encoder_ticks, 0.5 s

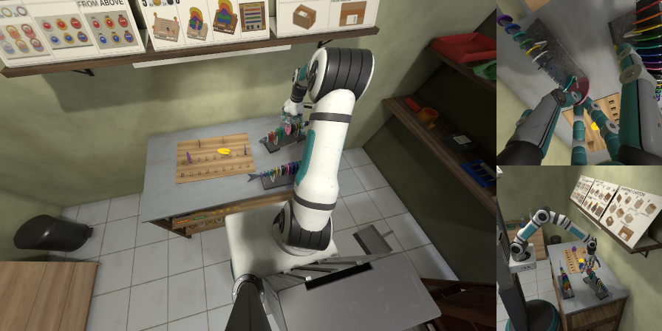R joints 22 36 91 1 56 -122, 597 -208 236, -3 3 -100, -17 98 4, 2, tips 0 -8 146, 89 -29 145, 6 7 148, -7 7 147, -89 -29 145. Torso joints 766. Base. Head -14 59. Camera 8 169 897, 50 -12 -86, -24 -97 0
2294,2454,3082,2061,2683,658,2,0,-8,146,89,-29,145,6,7,148,-7,7,147,-89,-29,145,766,0,0,2048,1889,2721

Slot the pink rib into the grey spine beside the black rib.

2318,2579,2867,2055,2774,633,0,0,-3,143,89,-29,146,-1,0,143,-2,2,143,-89,-29,145,766,0,0,2048,1890,2720
